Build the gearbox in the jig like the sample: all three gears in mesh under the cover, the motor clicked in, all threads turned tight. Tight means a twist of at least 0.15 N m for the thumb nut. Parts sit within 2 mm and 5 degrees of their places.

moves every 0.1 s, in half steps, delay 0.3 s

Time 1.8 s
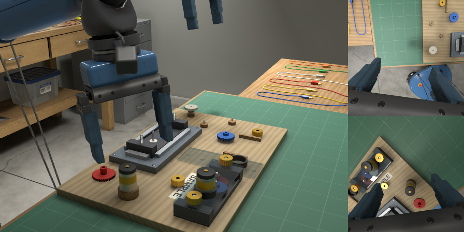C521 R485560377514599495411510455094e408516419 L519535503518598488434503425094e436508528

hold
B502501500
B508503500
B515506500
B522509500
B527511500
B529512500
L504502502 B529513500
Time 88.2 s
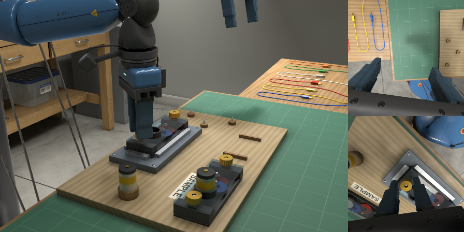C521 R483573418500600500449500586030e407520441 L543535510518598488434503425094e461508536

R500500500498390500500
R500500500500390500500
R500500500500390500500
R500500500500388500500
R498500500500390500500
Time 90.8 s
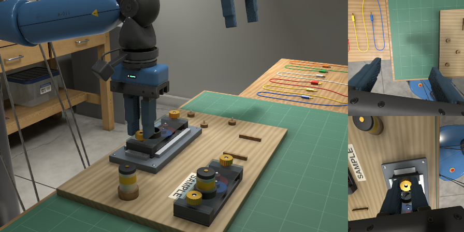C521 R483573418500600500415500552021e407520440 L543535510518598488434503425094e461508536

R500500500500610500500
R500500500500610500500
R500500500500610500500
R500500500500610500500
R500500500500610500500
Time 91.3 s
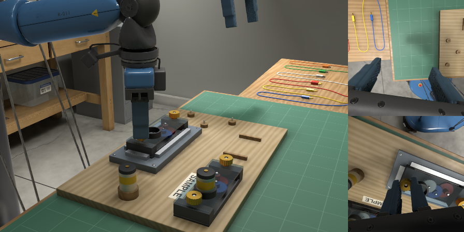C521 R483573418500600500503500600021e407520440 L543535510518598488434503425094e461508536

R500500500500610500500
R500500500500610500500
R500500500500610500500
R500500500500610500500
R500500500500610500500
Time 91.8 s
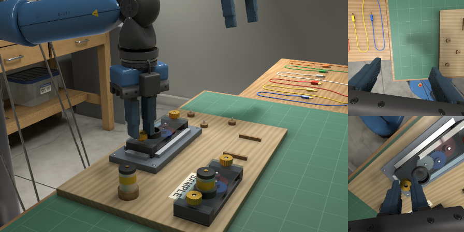C521 R483573418500600500588500548021e407520440 L543535510518598488434503425094e461508536

R500500500500608500500
R500500500500596500500
R500500500500578500510
R500500500500548500508
R498500500500520500500
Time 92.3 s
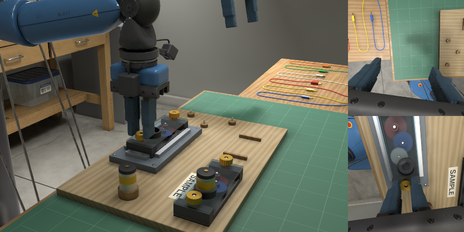C521 R483573418500600500585500448021e407520440 L543535510518598488434503425094e461508536

hold
hold
R500500500500500500500
hold
hold
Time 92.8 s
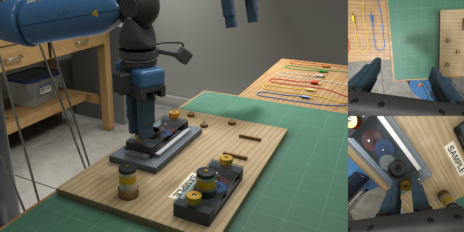C521 R483573418500600500559500419031e407520440 L543535510518598488434503425094e461508536

hold
R500498500500472500500
R500498500500440500500
R500498500500416500500
R500498500500398500500
R500498500500390500500
R500500500500388500500
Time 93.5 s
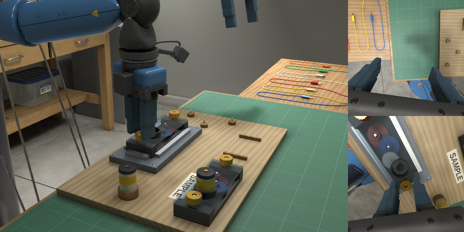C521 R483573418500600500575500434029e407520440 L543535510518598488434503425094e461508536

R500500500500388500500
R498500500500388500500
R498500500500390500500
R500500500500390500500
R500498500500388500500
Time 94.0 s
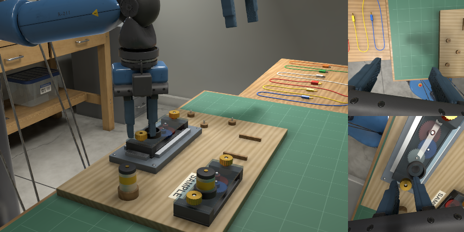C521 R483573418500600500596500529029e407520440 L543535510518598488434503425094e461508536

R500498500500388500500
R500500500500390500500
R500500500500388500500
R500500500500388500500
R500500500500390500500
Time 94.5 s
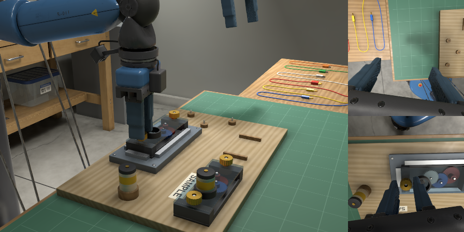C521 R483573418500600500521500598029e407520440 L543535510518598488434503425094e461508536

R500500500500390500500
R498498500498388500500
R498498500498388500500
R500500500500388500500
R500500500500388500500
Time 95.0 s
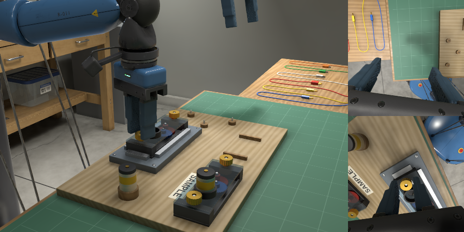C521 R483573418500600500425500566029e407520440 L543535510518598488434503425094e461508536

R500500500500390500500
R500500500500390500500
R500500500500392500500
R500498500500406500500
R500498500500428500483
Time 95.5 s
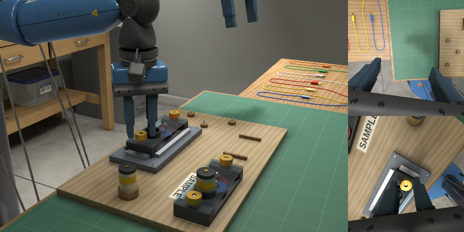C521 R483573418500600500406500467029e407520440 L543535510518598488434503425094e461508536

R500500500500460500500
hold
hold
hold
hold
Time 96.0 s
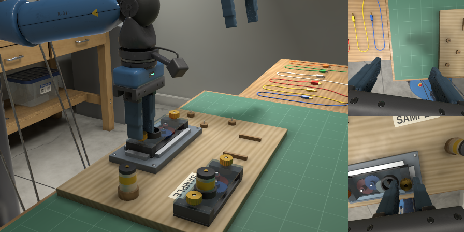C521 R483573418500600500454500411029e407520440 L543535510518598488434503425094e461508536

R500498500500504500500
R500498500500528500500
R500498500500556500500
R500500502500582500500
R498500502500602500500
R498498500500608500500
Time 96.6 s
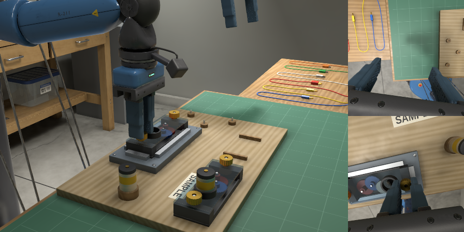C521 R483573418500600500446500416021e407520440 L543535510518598488434503425094e461508536

R500500500500610500500
R500500500500610500500
R500500500500610500500
R500500500500610500500
R500500500500610500500
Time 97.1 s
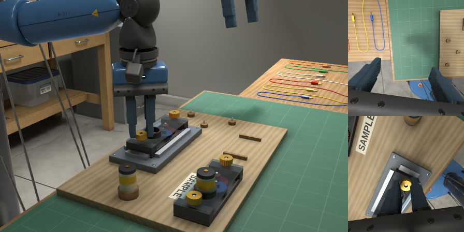C521 R483573418500600500400500492021e407520440 L543535510518598488434503425094e461508536

R500500500500610500500
R500500500500610500500
R500500500500610500500
R500500500500610500500
R500500500500610500500
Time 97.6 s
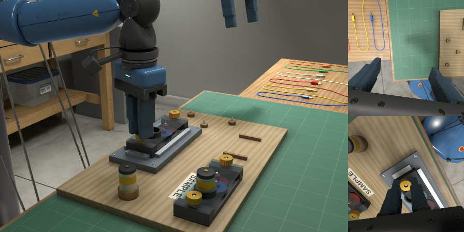C521 R483573418500600500443500582021e407520440 L543535510518598488434503425094e461508536

R500500500500610500500
R500500500500610500500
R500500500500610500500
R500500500500610500500
R500500500500610500500
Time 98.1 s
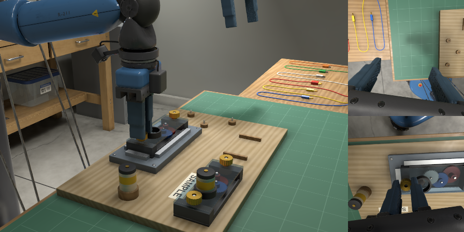C521 R483573418500600500543500590021e407520440 L543535510518598488434503425094e461508536

R498500500500610500500
R498500500500610500500
R500500500500610500500
R500500500500608500500
R500500500500596500500
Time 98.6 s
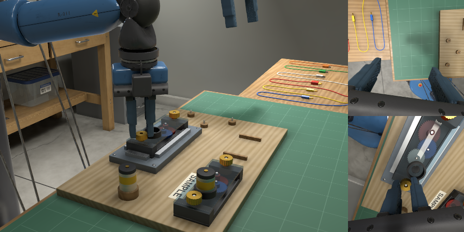C521 R483573418500600500600500507021e407520440 L543535510518598488434503425094e461508536

R500500500500578500510
R498500500500548500508
R498500500500520500500
hold
hold
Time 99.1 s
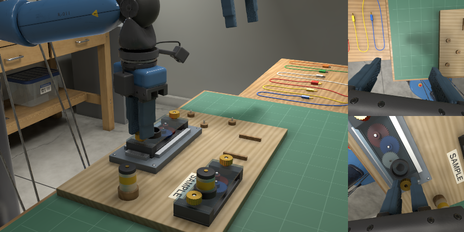C521 R483573418500600500565500424021e407520440 L543535510518598488434503425094e461508536

hold
hold
hold
R502498500500472500500
R500496500500440500500
R500498500500414500500
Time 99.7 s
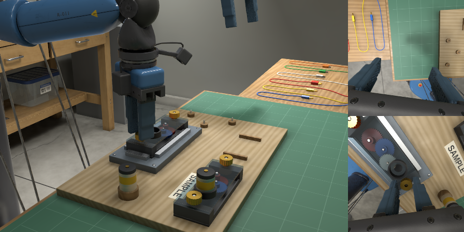C521 R483573418500600500558500419029e407520441 L543535510518598488434503425094e461508536

R500500500500398500500
R500500500500392500500
R500498500500390500500
R500498500500388500500
R500500500500388500500
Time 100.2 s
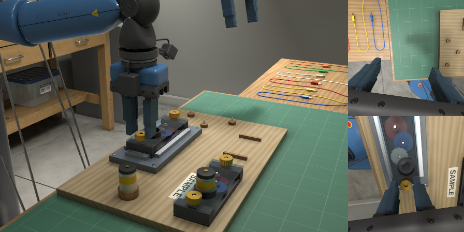C521 R483573418500600500594500467029e407520440 L543535510518598488434503425094e461508536

R500500500500388500500
R500500500500390500500
R500500500500390500500
R500500500500388500500
R500498500500388500500
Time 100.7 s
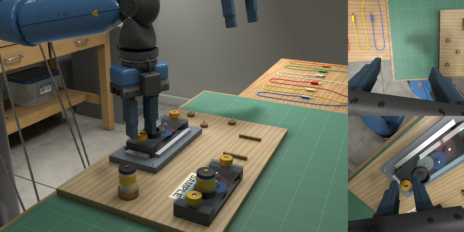C521 R483573418500600500575500566029e407520440 L543535510518598488434503425094e461508536

R498498500500390500500
R500500500500390500500
R500500500500388500500
R500500500500388500500
R500500498498388500500
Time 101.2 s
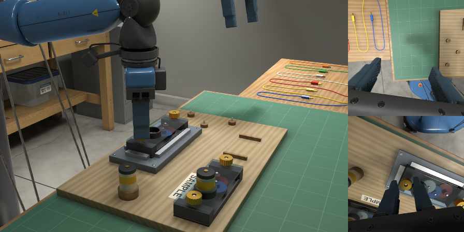C521 R483573418500600500479500598029e407520440 L543535510518598488434503425094e461508536

R500500498498388500500
R498498500500390500500
R498498502500390500500
R500500500500388500500
R500500500500388500500
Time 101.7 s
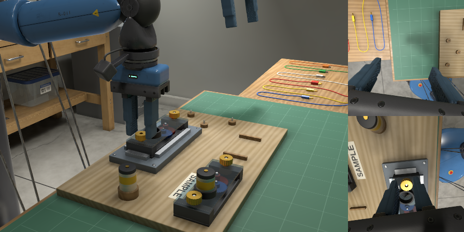C521 R484573418500600499404500529029e407520440 L543535510518598488434503425094e461508536

R500500500500392500500
R500500500500408500500
R500500500500428500486
R500498500500460500500
hold
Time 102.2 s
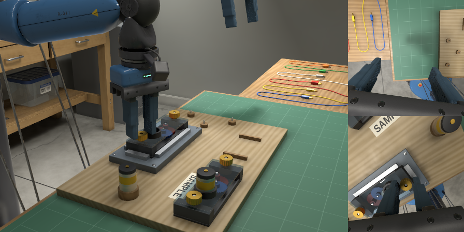C521 R483573418500600500427500431029e407520440 L543535510518598488434503425094e461508536

hold
hold
R500500500500500500500
R500500500500504500492
R500500500500528500500
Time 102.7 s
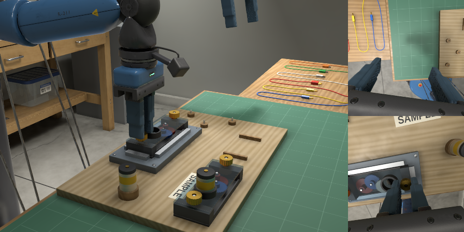C521 R483573418500600500454500411022e407520440 L543535510518598488434503425094e461508536

R500500500500556500500
R500500500500582500500
R500500500500600500500
R500500500500608500500
R500500500500610500500
R500500500500610500500
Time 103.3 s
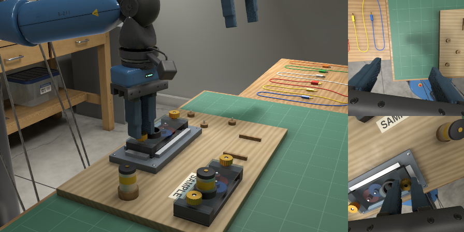C521 R483573418500600500424500435021e407520440 L543535510518598488434503425094e461508536

R500500500500610498500
R500500500500610498500
R500500500500610500500
R500500500500612500500
R500500500500612500500
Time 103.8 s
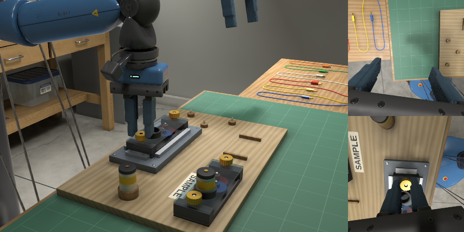C521 R483573418500600500406500533021e407520440 L543535510518598488434503425094e461508536

R500500500500610500500
R500500500500610498500
R500500500500610500500
R500500500500610500500
R500500500500610500500
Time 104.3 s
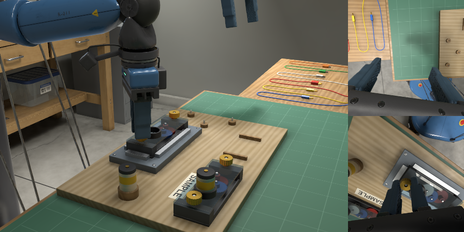C521 R483573418500600500482500598021e407520440 L543535510518598488434503425094e461508536

R500500500500610500500
R500500500500610500500
R500500500500610500500
R500500500500610500500
R500500500500610500500
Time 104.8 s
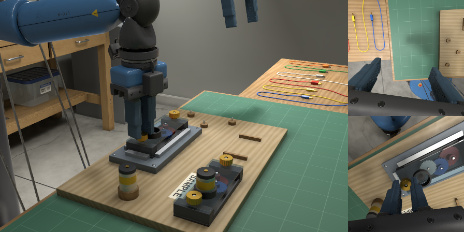C521 R483573418500600500569500572021e407520440 L543535510518598488434503425094e461508536

R500500500500610500500
R500500500500608500500
R498500500500596500500
R498500500500578500510
R498500500500548500508
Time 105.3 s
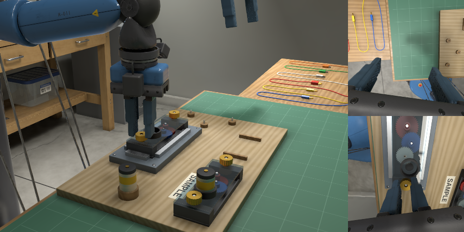C521 R484573418500600500594500466021e407520440 L543535510518598488434503425094e461508536

R500500500500520500500
R500500500500506500500
hold
hold
hold
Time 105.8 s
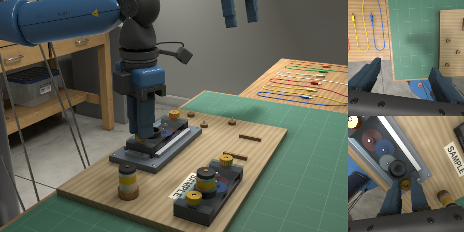C521 R483573418500600500559500419021e407520440 L543535510518598488434503425094e461508536

hold
hold
R500500500500472500500
R500500500500440500500
R500500500500414500500
R498498500500398500500
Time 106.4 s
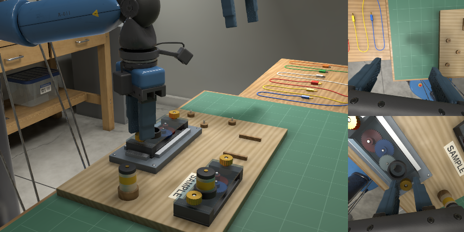C521 R484573418500600500558500419029e407520440 L543535510518598488434503425094e461508536

R498498500500390500500
R500500500500388500500
R500500500500388500500
R500500500500388500500
R500500500500390500500
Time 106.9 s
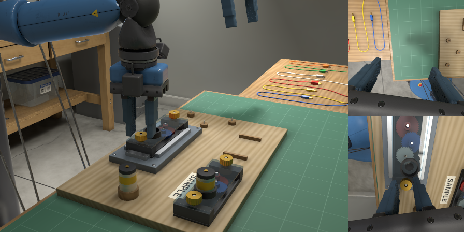C521 R483573418500600500599500487029e407520440 L543535510518598488434503425094e461508536

R500500500500390500500
R500498500500388500500
R500498500500388500500
R500500500500388500500
R498500500498388500500
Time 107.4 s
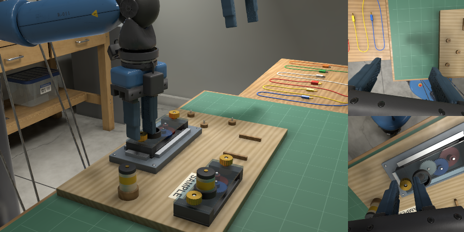C521 R484573418500600500560500580029e407520440 L543535510518598488434503425094e461508536

R498500500498390500500
R500500500500390500500
R500500500500388500500
R500498500500388500500
R500498500500388500500
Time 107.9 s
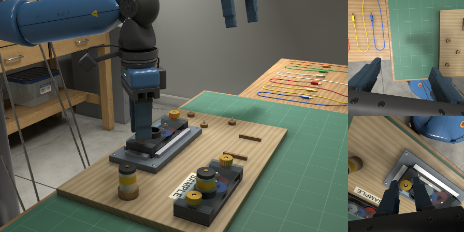C521 R483573418500600500459500591029e407520441 L543535510518598488434503425094e461508536

R500500500500388500500
R500500500498390500500
R500500500498390500500
R498500500500388500500
R498500500500392500500
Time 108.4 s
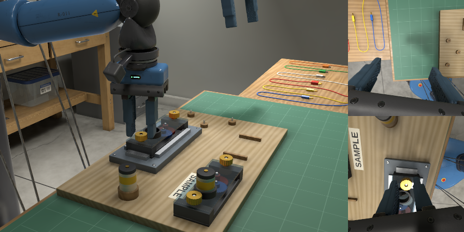C521 R483573418500600500400500508029e407520440 L543535510518598488434503425094e461508536

R500498500500408500500
R500498500500428500486
R500500500500460500500
hold
R500500500500498500500
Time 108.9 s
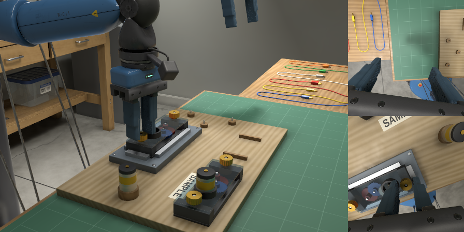C521 R483573418500600500439500421029e407520440 L543535510518598488434503425094e461508536

hold
hold
R500498500500506500500
R500498500500528500492
R500500500500554500500
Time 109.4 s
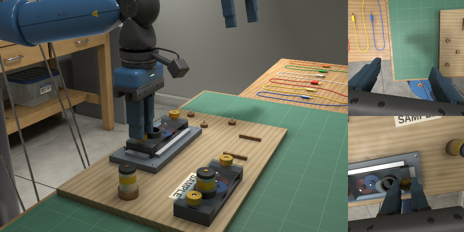C521 R483573418500600500455500411022e407520440 L543535510518598488434503425094e461508536

R500500500500580500500
R500500500500598500500
R500500500500604500500
R500500500500606500500
R500500500500606500500
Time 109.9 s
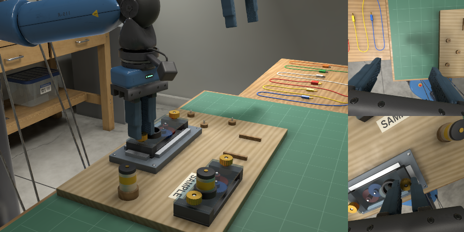C521 R483573418500600500424500435022e407520440 L543535510518598488434503425094e461508536

R500500500500606500500
R500500500500608500500
R500500500500608500500
R500500500500606500500
R500500500500606500500
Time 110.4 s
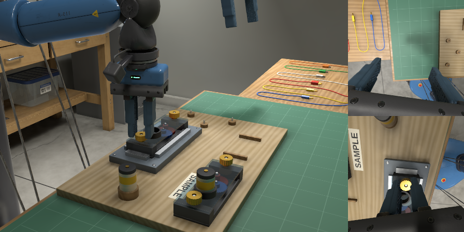C521 R483573418500600500404500529022e407520440 L543535510518598488434503425094e461508536

R500500500500606500500
R500500500500606500500
R500500500500606500500
R500500500500606500500
R500500500500606500500
